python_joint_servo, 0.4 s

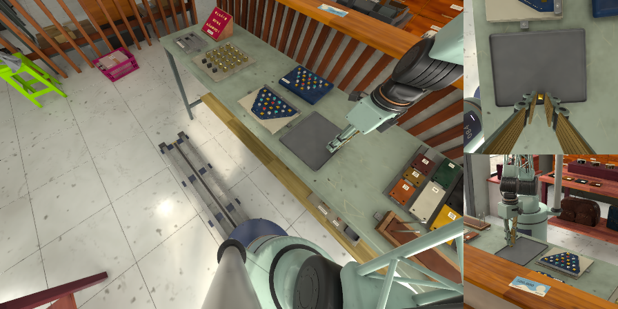R joints -5 22 136 0 23 -54, 530 48 908, 0 0 -100, 86 -50 0, 22. Torso joints 48. Camera 33 243 1457, 38 24 -89, 52 -85 0
arm.servo_j([-0.096, 0.379, 2.370, 0.001, 0.394, -0.948])
arm.gripper.move(0.022)
torso.move(0.048)

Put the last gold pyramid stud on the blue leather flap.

arm.servo_j([-0.097, 0.407, 2.381, 0.000, 0.355, -0.945])
